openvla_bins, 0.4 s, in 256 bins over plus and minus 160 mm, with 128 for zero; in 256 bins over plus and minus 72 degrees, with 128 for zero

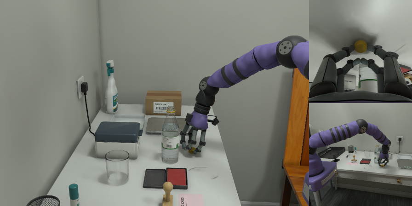R 134 174 1293, -28 94 20, 38 30 -88, 26, tips 18 -20 146, 18 22 146, -18 7 142, -18 -7 142. Camera 614, 0 -94 -33

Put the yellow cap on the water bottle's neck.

126 70 105 128 122 127 24 128 122 130 128 136 131 128 135 131 128 121 131
